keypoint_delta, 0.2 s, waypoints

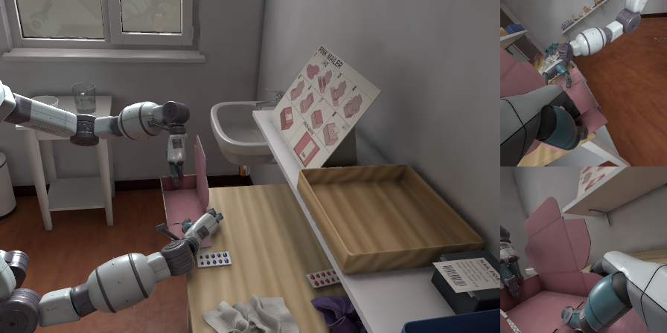R -101 954 1189, -20 53 82, 81 -39 44, 52, tips 44 28 151, 29 103 155, 6 99 154. L -215 923 1411, 1 100 2, -26 -1 97, 0, tips 24 -67 148, 23 -92 154, 8 -56 78. Base. Camera 1746, 4 51 86, 100 -8 0

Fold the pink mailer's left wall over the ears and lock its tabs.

R500516503495509494507501503t478488502i501492500m500499500 L505527502493499507493500507t499497498i501514498m500500501 B500500500
